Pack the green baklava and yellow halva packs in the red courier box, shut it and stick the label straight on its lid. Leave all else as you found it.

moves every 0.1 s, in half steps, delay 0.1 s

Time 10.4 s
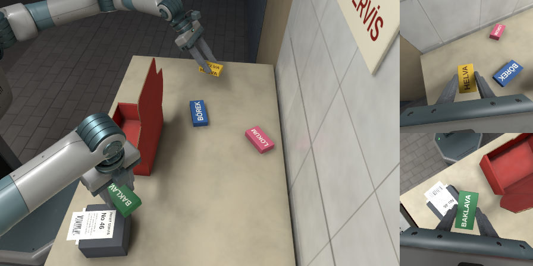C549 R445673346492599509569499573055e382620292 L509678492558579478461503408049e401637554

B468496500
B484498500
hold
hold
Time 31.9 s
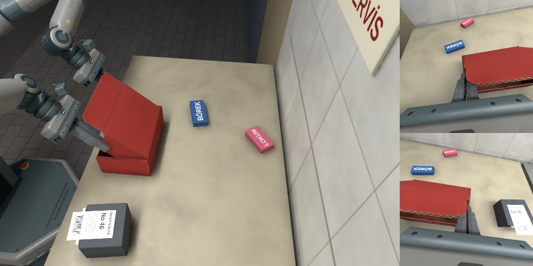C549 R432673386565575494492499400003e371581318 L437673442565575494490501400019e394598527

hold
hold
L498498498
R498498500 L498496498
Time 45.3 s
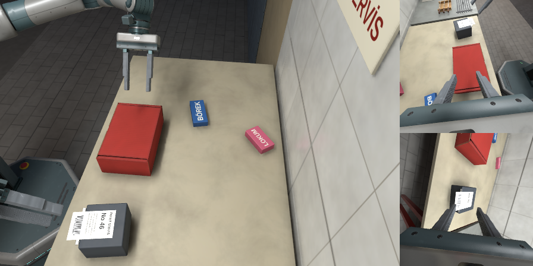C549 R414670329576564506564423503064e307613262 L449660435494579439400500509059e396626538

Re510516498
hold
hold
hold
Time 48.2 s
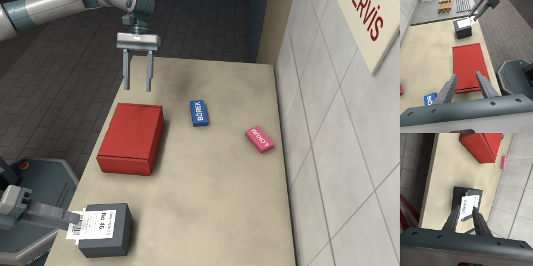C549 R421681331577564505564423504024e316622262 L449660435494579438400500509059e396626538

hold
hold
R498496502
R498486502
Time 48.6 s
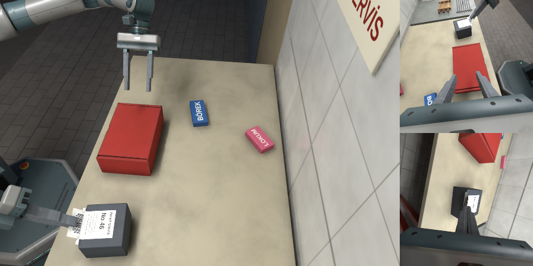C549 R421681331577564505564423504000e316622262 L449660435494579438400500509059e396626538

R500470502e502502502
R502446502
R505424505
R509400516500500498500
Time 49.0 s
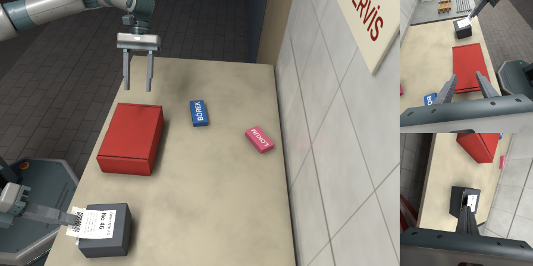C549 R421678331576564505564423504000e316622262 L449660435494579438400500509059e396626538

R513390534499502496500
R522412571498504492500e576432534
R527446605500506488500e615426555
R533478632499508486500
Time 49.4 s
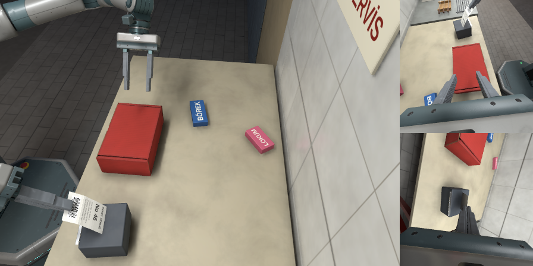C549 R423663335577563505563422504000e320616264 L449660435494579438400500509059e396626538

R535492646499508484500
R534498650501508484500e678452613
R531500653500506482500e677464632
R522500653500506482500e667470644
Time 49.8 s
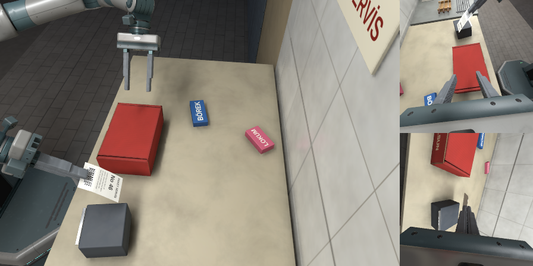C549 R429660356582557501557418502000e344605278 L449660435494579439400500509059e396626538

R514500652500506482500e658478658
R510498651501506484500e644484669
R509498649501506484500e626478681
R511500647501506484500e611486686
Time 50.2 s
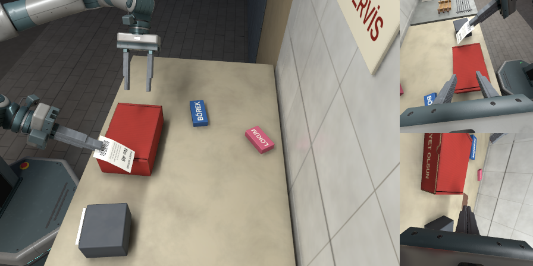C549 R433661380587549498549413500000e370600301 L449660435494579438400500509059e396626538

R513500644501508484500
R515502638501508484500
R515504624499506486500e559508664
R510512592500504490500e539506623
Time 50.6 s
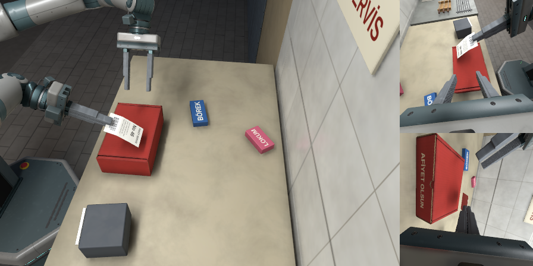C549 R435661403591542494542409497000e386599330 L449660436494579438400500509059e396626538

R505518556e522506579
R499516525
hold
R498502500
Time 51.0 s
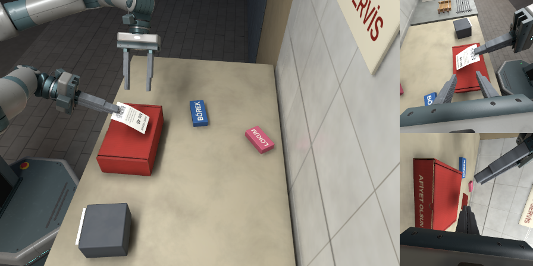C549 R436663415592538492538407497000e391600347 L449660436494579438400500509059e396626538

hold
hold
R498504500 L498498498502500500460
R498512498 L499498496502500500460
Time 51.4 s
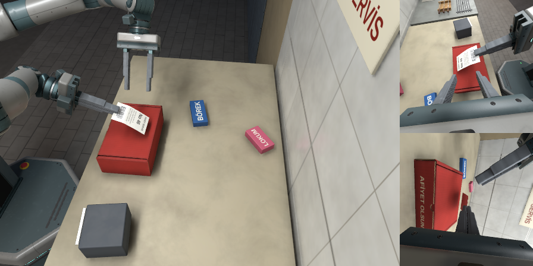C549 R436664415592538492538407497000e392600347 L449660436494579438400500509059e396626538

R498526500 L499502486500500500460
R494536501501500504500 L500510471500500500476
R490544502500500510500 L503524444
R484548503501500516500 L508536417e529510441
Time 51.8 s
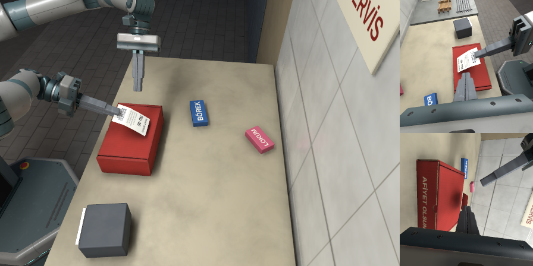C549 R436667415592538492538407497000e393602348 L449661434494579439400500509000e397626537

R482548502502500522500 L511548394
R482544500503500524500 L512556385
R485534499502500522500 L511564402
R489526498502500518500 L506572427500498498500
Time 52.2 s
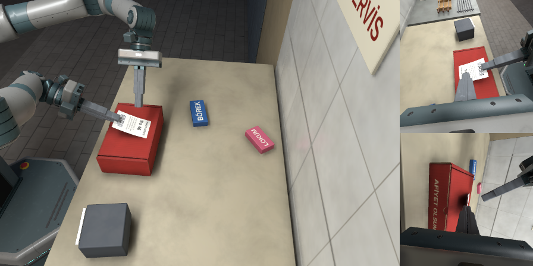C549 R434675416588547492547412496000e394606347 L451667420494579439400499509000e402628526

L502566459
L500554482
L498540492e503524495
R498498500500500502500e502500500 L498530498e502514498
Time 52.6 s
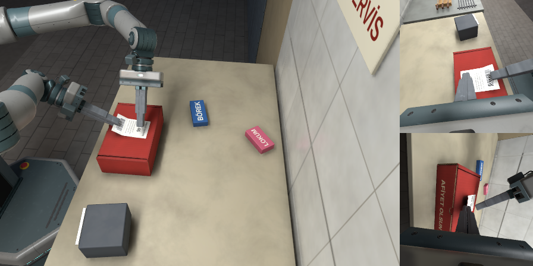C549 R433678416584554493554416496000e394607345 L452678411495579439400500509000e405634520

Re500496500
L498510500
hold
hold
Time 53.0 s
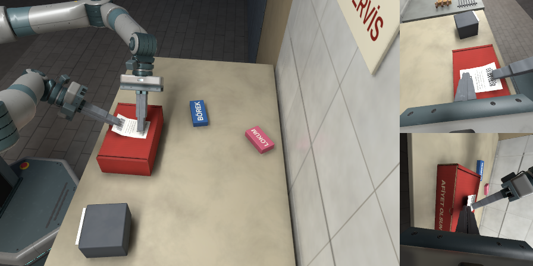C549 R433678416584554493554416495000e394607345 L452681411495579438400500508000e405635521

hold
R498498498500500500512 L498506498
R496498499 L498508498
R488492500
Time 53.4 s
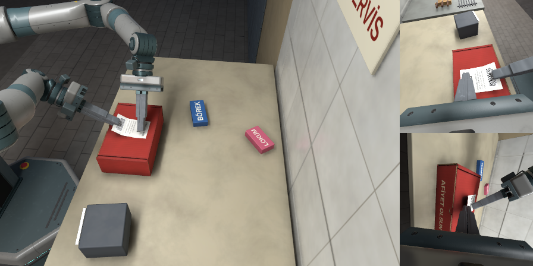C549 R433678416584555493554416495002e394607345 L452681411495578438400500509000e405635521

R480486500
R471478496
R465470487501500504500 L498504500
R474460460500500512500 L494494499
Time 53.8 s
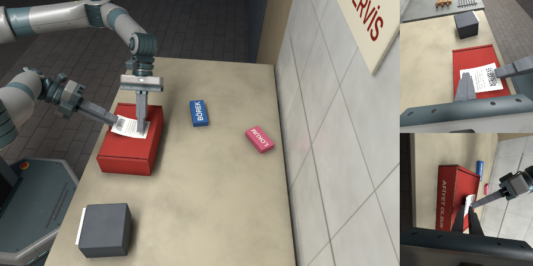C549 R431677416584555493554416495012e393606346 L452681411495578438400500508000e405635521

R486452429502500520500 L486482501
R499446402502500528500 L460480502
R502442385502500532500e420456345 L438484504
R503438381503500534500e410460347 L438506504
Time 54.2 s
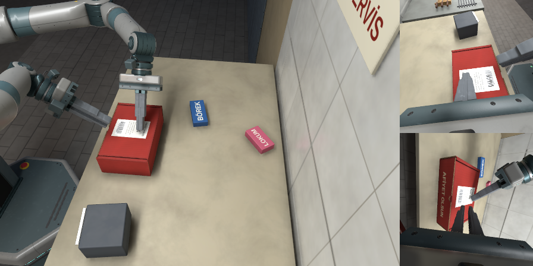C549 R428670407578562493561421495012e388600334 L451680411495579438400500508000e404634521

R503438381505500534500e406470358 L456524505
R505442391504500532500e413480379 L478524502
R505450401504500528500e425490401 L490514500
R503460422502500522500e444494432 L492492500
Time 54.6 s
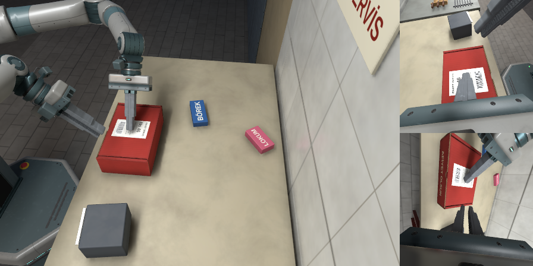C549 R429661389566575494575434494012e374594310 L443682412495579439400501508000e403635526

R501470445501500516500 L484480501
R500482467 L458476502e493482516
L436482507e489482525
L438506506
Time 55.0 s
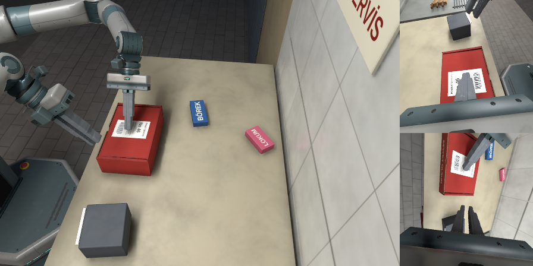C549 R430656378557582495581442493012e366593301 L441680412495579439400500508000e402634527

L456526505
L478528502
L490516500
L496492501
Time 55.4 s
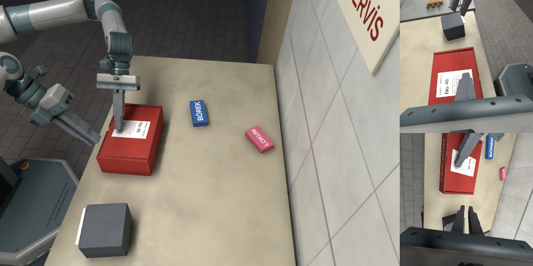C549 R430656378557582495582443493012e365593301 L433682413495579439400500508000e401634531

L496476503
L500454510
L505438517
L505448517
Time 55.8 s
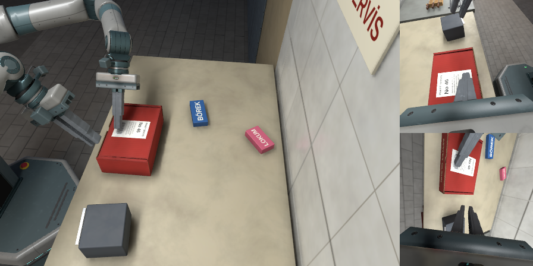C549 R430656378557582495582443493012e365593301 L433680413495579439400500508000e400633531

hold
hold
hold
hold
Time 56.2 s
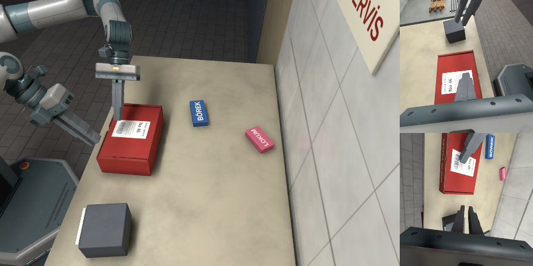C549 R430656378557582495582443493012e365593301 L434674415495579439400500508000e400630532

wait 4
R496500499
hold
hold
R498498500
hold
hold
R498498500500500500540 L498492511500500500540
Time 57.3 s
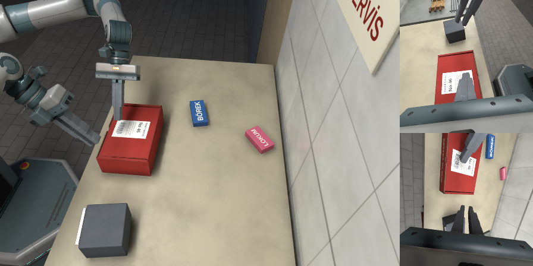C549 R430656377557582495582443493012e365593300 L434674415495579439400500508000e400630532

R498498500500500500540 L499484525500500500540e493490514
R498498500500500500540 L502470553500500500540e482488534
R498498500500500500528 L505456578500500500540e471482551
L506442603500500500540e462484565
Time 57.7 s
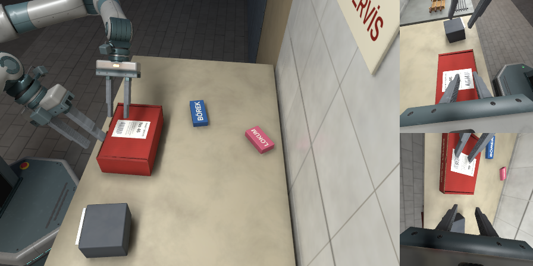C549 R430656377557582495582443493069e365593300 L434672418495579439400500508040e399629534

L507436617e455480570
L507434619
L508438611
L505450587
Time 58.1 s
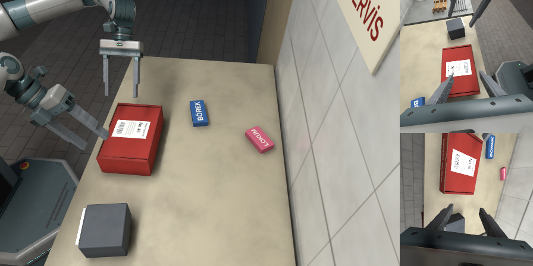C549 R430656378557582495582443493080e365593300 L436663435495579439400500508080e392626545

L504464560
L501480535
hold
hold
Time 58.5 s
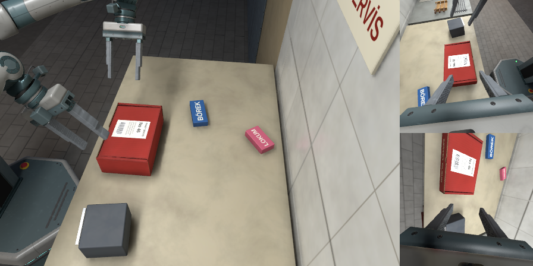C549 R430656378557582495582443493080e365593300 L437657447495579439400500508080e387625551

hold
hold
hold
hold
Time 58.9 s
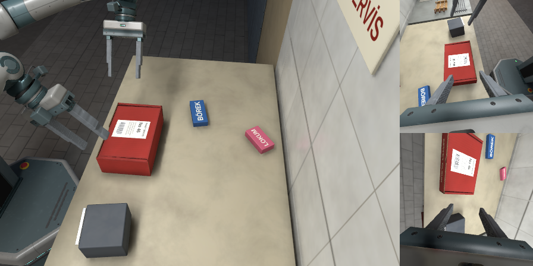C549 R430656378557582495582443493080e365593300 L437656447495579439400500508080e387625552

hold
hold
hold
hold
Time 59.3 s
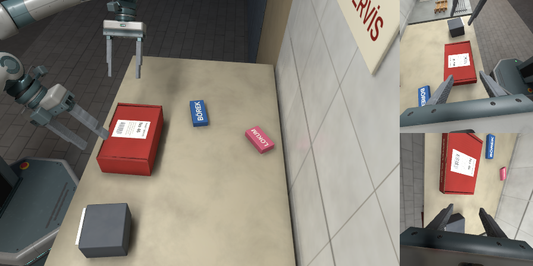C549 R430656378557582495582443493080e365593300 L437656448495579439400500508080e387625552

done
